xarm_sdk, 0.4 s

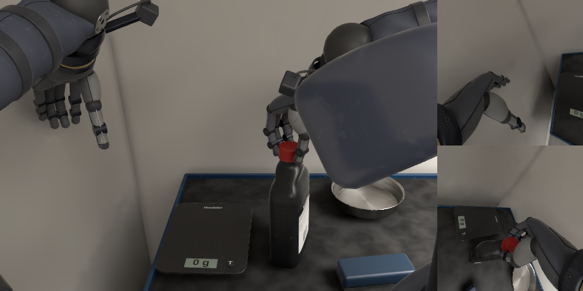R 468 -251 1177, 0 0 -100, 100 0 0, 31, tips 16 24 124, 21 69 125, 4 71 126, -12 64 122, -28 86 109. L 610 39 1276, 0 0 -100, -100 0 0, 96, tips 15 12 123, 21 -106 124, 4 -106 125, -13 -107 122, -28 -104 102. Camera -22 253 1560, 72 -52 -46, -62 -78 -7
right.set_servo_cartesian([468.4, -250.7, 1176.8, -179.9, 0.0, 90.0])
right.set_gripper_position(274)
right.move_thumb(15.7, 24.0, 124.1)
right.move_index(21.1, 69.1, 125.3)
right.move_middle(3.7, 70.7, 125.8)
right.move_ring(-12.3, 63.7, 121.7)
right.move_little(-27.5, 86.3, 109.5)
left.set_servo_cartesian([609.8, 39.2, 1275.9, -180.0, 0.0, -89.9])
left.set_gripper_position(850)
left.move_thumb(15.1, 12.0, 123.1)
left.move_index(21.1, -105.6, 124.2)
left.move_middle(4.0, -106.2, 125.3)
left.move_ring(-12.6, -106.9, 121.5)
left.move_little(-28.2, -104.4, 102.2)

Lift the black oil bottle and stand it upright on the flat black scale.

right.set_servo_cartesian([468.5, -251.3, 1206.8, -180.0, 0.0, 90.1])
right.set_gripper_position(140)
right.move_thumb(17.3, 57.1, 112.1)
right.move_index(20.1, 49.1, 119.3)
right.move_middle(4.6, 57.0, 121.1)
right.move_ring(-12.3, 63.6, 121.7)
right.move_little(-27.5, 85.3, 109.5)
left.set_servo_cartesian([609.9, 38.9, 1275.9, -180.0, 0.0, -89.9])
